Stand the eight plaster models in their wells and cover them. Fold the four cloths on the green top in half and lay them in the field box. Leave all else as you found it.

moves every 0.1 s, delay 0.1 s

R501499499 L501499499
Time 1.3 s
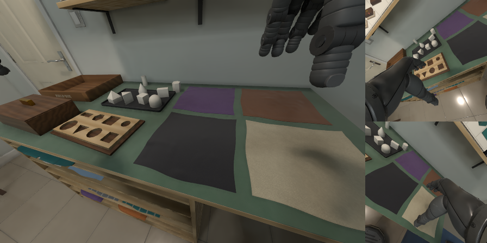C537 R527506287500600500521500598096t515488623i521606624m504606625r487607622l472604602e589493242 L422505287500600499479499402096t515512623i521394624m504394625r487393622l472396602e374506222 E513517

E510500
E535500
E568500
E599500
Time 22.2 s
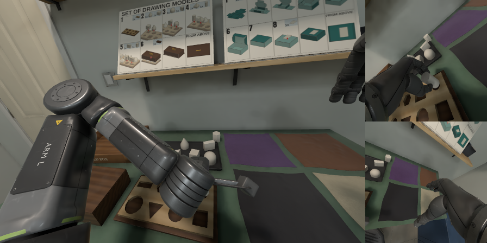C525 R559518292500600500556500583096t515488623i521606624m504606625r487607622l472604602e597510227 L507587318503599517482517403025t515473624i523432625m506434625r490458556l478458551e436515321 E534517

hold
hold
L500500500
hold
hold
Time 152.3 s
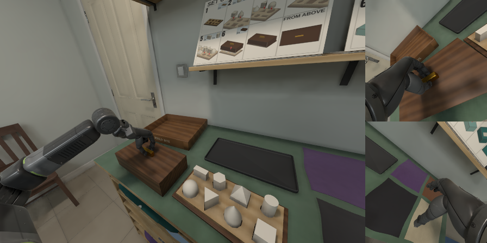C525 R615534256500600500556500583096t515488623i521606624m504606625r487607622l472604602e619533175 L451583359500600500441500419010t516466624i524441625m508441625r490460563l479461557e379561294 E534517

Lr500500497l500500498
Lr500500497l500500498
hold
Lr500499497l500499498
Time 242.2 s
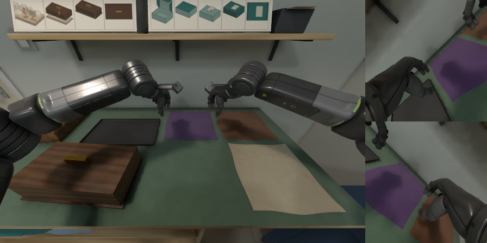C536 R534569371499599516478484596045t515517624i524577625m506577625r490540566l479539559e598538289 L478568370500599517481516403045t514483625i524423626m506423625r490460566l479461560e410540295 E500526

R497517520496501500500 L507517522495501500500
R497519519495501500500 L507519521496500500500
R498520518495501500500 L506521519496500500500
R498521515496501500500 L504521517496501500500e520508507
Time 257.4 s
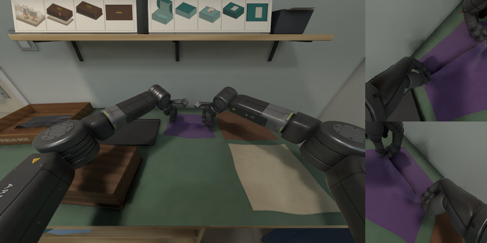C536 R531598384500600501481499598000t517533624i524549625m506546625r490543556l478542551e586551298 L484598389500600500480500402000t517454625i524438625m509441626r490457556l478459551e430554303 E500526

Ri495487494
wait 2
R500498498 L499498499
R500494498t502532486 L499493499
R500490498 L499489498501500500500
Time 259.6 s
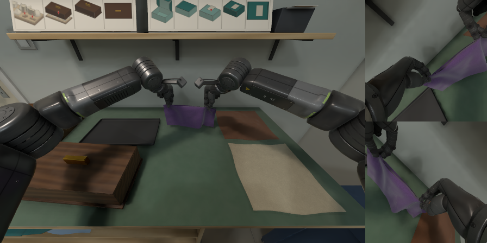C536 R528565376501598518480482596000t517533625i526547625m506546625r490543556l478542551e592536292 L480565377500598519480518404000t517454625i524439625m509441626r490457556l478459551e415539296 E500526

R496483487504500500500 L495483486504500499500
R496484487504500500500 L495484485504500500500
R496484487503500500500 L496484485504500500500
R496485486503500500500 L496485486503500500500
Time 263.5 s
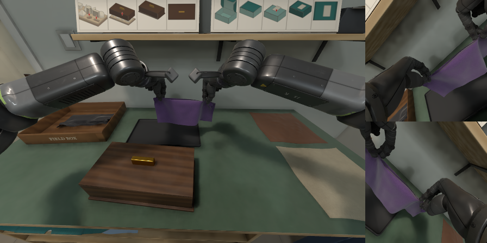C536 R523551362500595531480469593000t517533625i526547625m506546625r490543556l478542551e593530288 L475551362500595532480531407000t517454625i524439625m509441626r490457556l478459551e398533289 E500526

B503570505
B503571506
B503572506
B503571505
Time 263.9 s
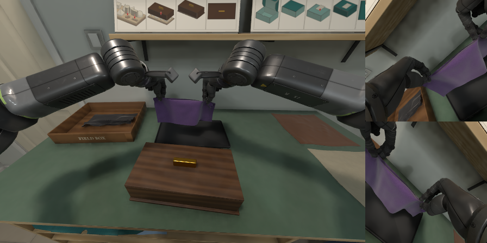C536 R523551362500595531480469593000t517533625i526547625m506546625r490543556l478542551e593530288 L475551362500595532480531407000t517454625i524439625m509441626r490457556l478459551e398533289 E500526

B503570505
B502570506
B502568506
B503566505
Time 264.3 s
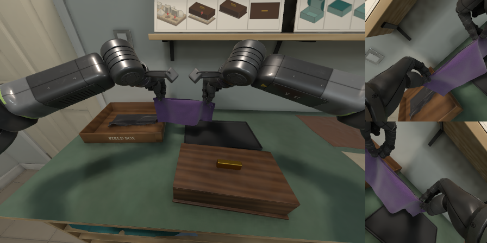C536 R523551362500595531480469593000t517533625i526547625m506546625r490543556l478542551e593530288 L475551362500595532480531407000t517454625i524439625m509441626r490457556l478459551e398533289 E500526

B503563505
L501499500 B503560505
B502557504
B502553504
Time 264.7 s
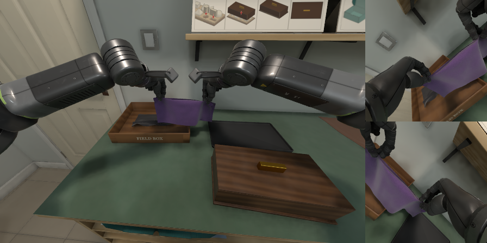C536 R523551362500595531480469593000t517533625i526547625m506546625r490543556l478542551e594530287 L475551362500595532480531407000t517454625i524439625m509441626r490457556l478459551e400533289 E500526

B502548504
B502543503
B502538503
B502533503
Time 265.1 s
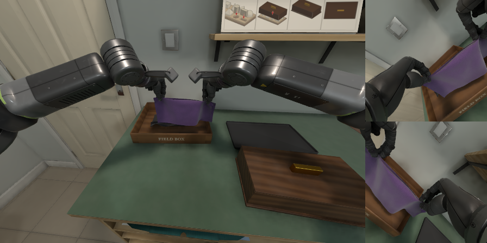C536 R523551362501595532480469593000t517533625i526547625m506546625r490543556l478542551e596530288 L475551362500595532480531407000t517454625i524439625m509441626r490457556l478459551e401533289 E500526

B501527502
B501521501
B500515501
B500509501
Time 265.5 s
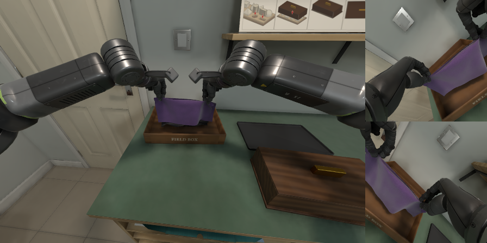C536 R524551362501595531480469593000t517533625i526547625m506546625r490543556l478542551e597530287 L475551362500595532480531407000t517454625i524439625m509441626r490457556l478459551e402533289 E500526

hold
hold
hold
hold
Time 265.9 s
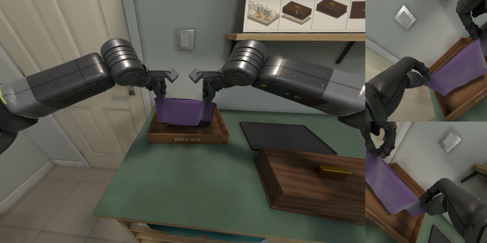C536 R523551362500595531480469593000t517533625i526547625m506546625r490543556l478542551e597530287 L475551362500595532480531407000t517454625i524439625m509441626r490457556l478459551e402533289 E500526

hold
hold
hold
hold
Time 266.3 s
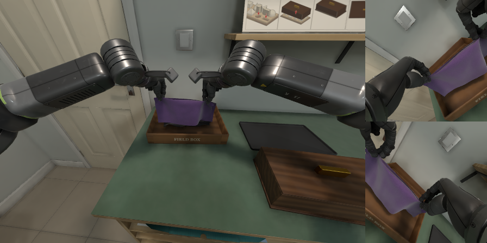C536 R523551362500595531480469593000t517533625i526547625m506546625r490543556l478542551e597530287 L475551362500595532480531407000t517454625i524439625m509441626r490457556l478459551e402534289 E500526

hold
R501502499499500500500 L501501499499500500500
R501505500498500500500 L501504500498500500500
R502507501497500500500 L502507501497501500500
R503507501497501500500 L502508502497501500500
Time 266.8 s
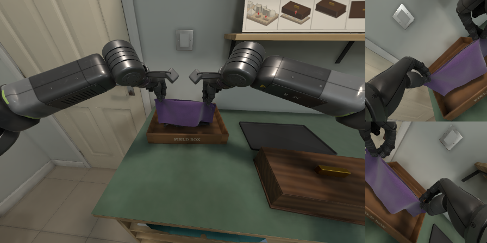C536 R524553362500596529480472594000t517533625i526547625m506546625r490543556l478542551e597531288 L476553362500596529480528406000t517454625i524439625m509441626r490457556l478459551e403534290 E500526

R503508501496501500500 L503508502497500500500
R503508501496500500500 L503509502496500500500
R503509502496500500500 L503510502496501500500
R503511503496500501500 L503511502496501500500
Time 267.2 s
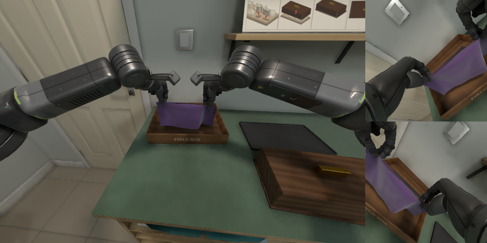C536 R525557363500597523481477596000t517533625i526547625m506546625r490543556l478542551e597532288 L477557363500597523479523405000t517454625i524439625m509441626r490457556l478459551e405536291 E500526

R502512503496500500500 L503511503496500500500
R503512503495500500500 L503512504495500500500
R503512504495500500500 L503513504495500501500
R504513505495500500500 L503513505495500500500
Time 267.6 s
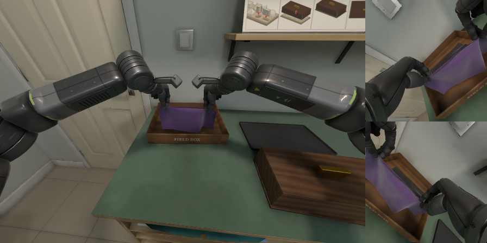C536 R526563365500599516481484597000t517533625i526547625m506546625r490543556l478542551e596534290 L478563365500599516479516404000t517454625i524439625m509441626r490457556l478459551e408538293 E500526

R503514505495500500500 L503513505495500500500
R503513506496500500500 L503513506496500500500
R502513507497500500500 L502513507497500500500
R501513508497500500500 L501513509497500500500
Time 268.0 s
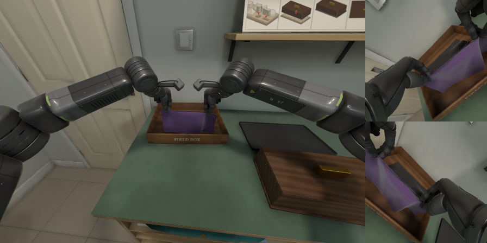C536 R527569367500600509481491598000t517533625i526547625m506546625r490543556l478542551e595537291 L479569368500600510479510403000t517454625i524439625m509441626r490457556l478459551e411541295 E500526

R501512510498500500500 L501512510497500500500e510503505
R501512512498500500500 L501512511498500500500
R502511512 L501511512499500500500
R501511513499500500500 L501512513499500500500
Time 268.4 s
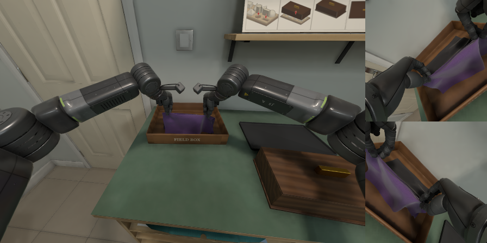C536 R528575373500600506481494598000t517533625i526547625m506546625r490543556l478542551e592540293 L480575373500600506479506402000t517454625i524439625m509441626r490457556l478459551e414543297 E500526

R500511513 L500510513
R500510512 L500510512
R500509511500500500500 L500510512
R500510511 L500510511500500500500
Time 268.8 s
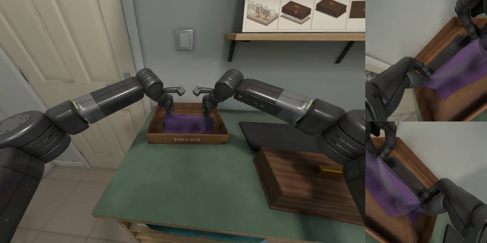C536 R528580378500600505481495598000t517533625i526547625m506546625r490543556l478542551e588543295 L480580379500600505479505402000t517454625i524439625m509441626r490457556l478459551e418545299 E500526

R500510511 L500510511
R500509511 L500509511
R501508510 L500508510
R500508510 L500508510
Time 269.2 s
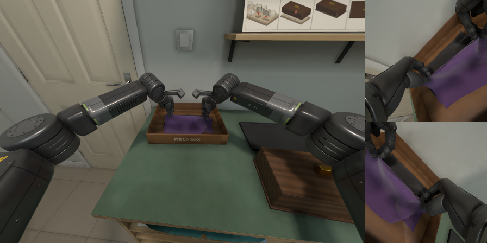C536 R528585383500600505481495598000t517533625i526547625m506546625r490543556l478542551e585545297 L480585384500600505479505402000t517454625i524439625m509441626r490457556l478459551e422548300 E500526

R500507509 L500507509
R500506509 L500506509
R500506508 L500506508
R500506508 L500506508
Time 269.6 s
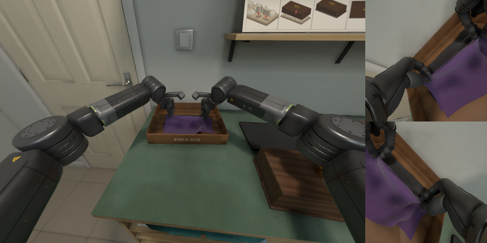C536 R528589388500600505481495598000t517533625i526547625m506546625r490543556l478542551e581547299 L480588389500600505479505402000t517454625i524439625m509441626r490457556l478459551e425550301 E500526

R500505507 L500505507
R499503506 L499504506
R499503505 L500504505
R500503505 L500503504
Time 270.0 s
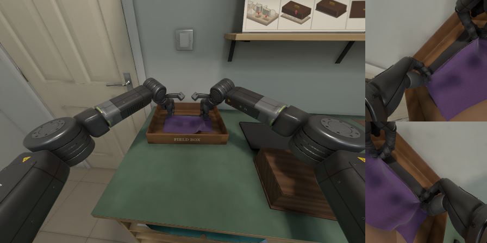C536 R528591391500600505481495598000t517533625i526547625m506546625r490543556l478542551e578549300 L480591392500600505479505402000t517454625i524439625m509441626r490457556l478459551e429551302 E500526

L500501502
hold
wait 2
L499499499
R500499499t502533486m498486491 Lt502468484
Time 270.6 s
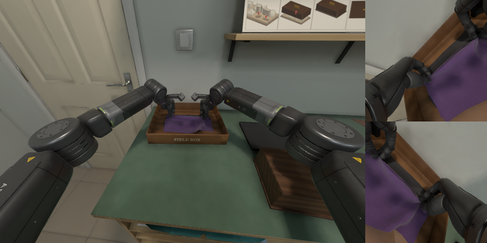C536 R528591392500600505481495598000t517533625i526547625m506546625r490543556l478542551e577549300 L480591393500600505479505402000t517454625i524439625m509441626r490457556l478459551e430552302 E500526

R500499500t501523491i495495497m499495495r500499502l500499501 L500499500t500480491i498510497m496512494r500501502l500500501
R500499501501500500500t499505498i498508501m500512500r500499503l501498505 L500499501t499504498i499499499m497499497r500501504l501502505
R499499503t498491499i500521501m500521500r500498508l501497506 L499498502501500500500t498520500i499492500m498490499r500501506
R499499503501500500500t499487501i500519501m501519500r500498507l501499507 L499498503t499520499i500490500m500487499r500501505l501502506
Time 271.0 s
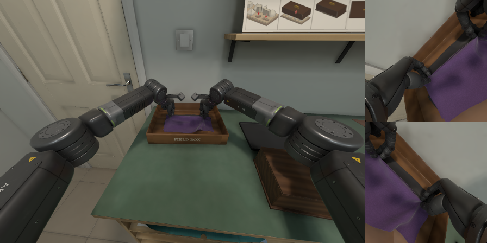C536 R528592393500600506481494598005t516536623i524555626m505556625r490542560l479539555e576549300 L480591394500600506479506402004t516458624i523437625m506440624r490459560l479460555e430552302 E500526

R499498503501500500500t499486501i499516499m501516500 L498499504501499500500t499521500m500489501r500500502l500501504
R500498503502500500500t500494500i499507499m501507500r500499503 L499499503501500500500t500510500i500497500m500496500r500500502l500500503
R499499502t500498500l500500501 L499499502502500500500t500504500r500500502
R499499501 L499499501
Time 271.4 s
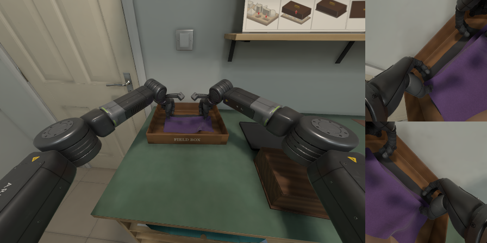C536 R528592395500600508481493598033t515523624i524571625m507571625r490540566l479539559e575549301 L480591396500600508479507403033t515477624i523429625m506429625r490459564l478461559e432552302 E500526

L499499500r500500502
hold
R500498499t500501500 Lr500501501
Lr500501501
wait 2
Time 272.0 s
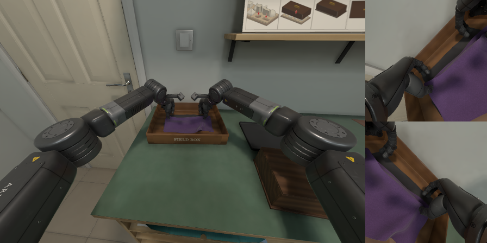C536 R528591396500600508481492598032t515523624i524571625m507571625r490540566l479539559e575549301 L480592396500600508479508403033t515477624i523429625m507429625r490460566l479461559e432552302 E500526

L499498498
hold
hold
L499499498
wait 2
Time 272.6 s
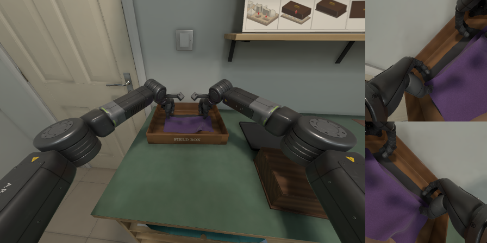C536 R528591396500600508481492598032t515523624i524571625m507571625r490540566l479539559e575549301 L479591396500600508479508403033t515477624i523429625m507429625r490460566l479461559e431552302 E500526

R500498504502500500500 L500498504501500500500
R500498509504500499500 L500498509503500500500
R500497510504500499500 L501497510504500500500
R500495509504500500500 L501495509504500500500
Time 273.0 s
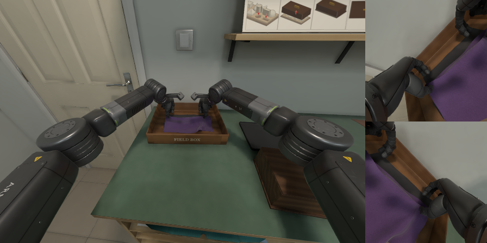C536 R528591399501599511481489598032t515523624i524571625m507571625r490540566l479539559e572550301 L479591399500599511479510403033t515477624i523429625m507429625r490460566l479461559e434552303 E500526

R500490505504500500500 L500491506504500500500
R501487501505500500500 L499487502505500500500
R502482499505500500500 L498482499505500500500e495491500
R502479498504500500500 L497478498504500500500
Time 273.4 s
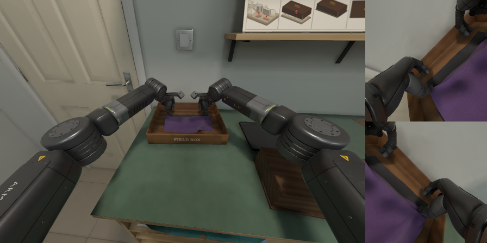C536 R528587401500598517481483597032t515523624i524571625m507571625r490540566l479539559e574548301 L479587402500599517479516404033t515477624i523429625m507429625r490460566l479461559e434550302 E500526

R502478497503501500500 L496478497503500500500
R503480495503501500500 L496480494503500500500
R503482489502500500500 L496481490503500500500
R504482484502500500500 L496482485502500499500
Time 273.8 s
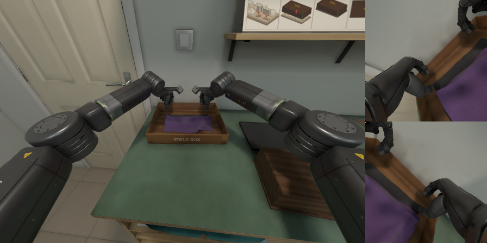C536 R529579400501598522482479596032t515523624i524571625m507571625r490540566l479539559e578544299 L478579401500598522479521404033t515477624i523429625m507429625r490460566l479461559e429546301 E500526

R504481481502500500500 L496482480502500499500
R504483478502500500500 L495482478502500500500
R503484476 L495484477
R503486476 L496485477
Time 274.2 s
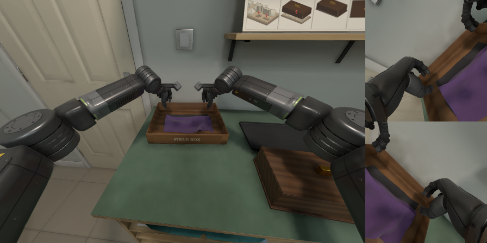C536 R531571392501597525482476595032t515523624i524571625m507571625r490540566l479539559e587541295 L476571393500597525479524405033t515477624i523429625m507429625r490460566l479461559e419544299 E500526

R503488478500500500500 L497487478e485491493
R502489479 L497489479500500500500
R501490479 L497490479
R501491480 L497492479
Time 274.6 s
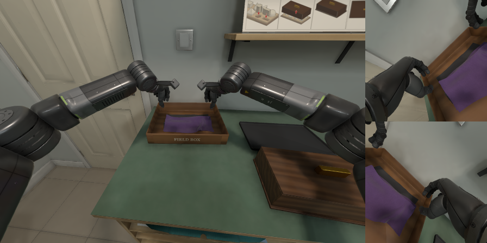C536 R532567383501597525482475595032t515523624i524571625m507571625r490540566l479539559e593538292 L475567384500597525480524405033t515477624i523429625m507429625r490460566l479461559e412540296 E500526

R502492481 L498492480
R502493481 L498492481
R501493481 L498493482
R500494482 L498494482
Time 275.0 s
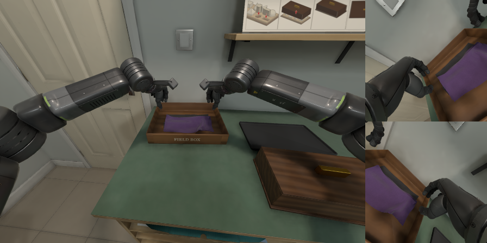C536 R533564375501597525482475595032t515523624i524571625m507571625r490540566l479539559e598537289 L474564376500597525480524405033t515477624i523429625m507429625r490460566l479461559e407539293 E500526

R501495483 L498495483
R500497485 L498496485
R500497487 L499497487
R500498489 L499498489e495495496
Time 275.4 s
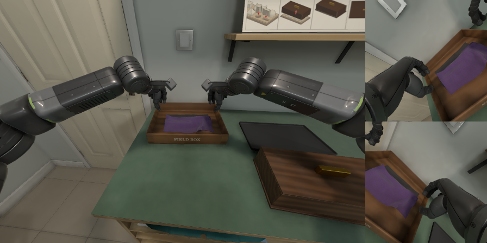C536 R533562369501597525482475595032t515523624i524571625m507571625r490540566l479539559e601536287 L473562369500597525480524405033t515477624i523429625m507429625r490460566l479461559e404539291 E500526

R500498493 L500498493e498497498
hold
hold
hold
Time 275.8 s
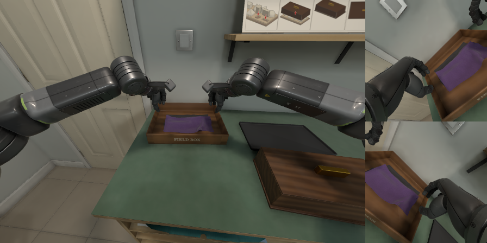C536 R533562367501597525482475595032t515523624i524571625m507571625r490540566l479539559e602536286 L473562367500597524479524405033t515477624i523429625m507429625r490460566l479461559e403538291 E500526

hold
hold
R500498498
hold
hold
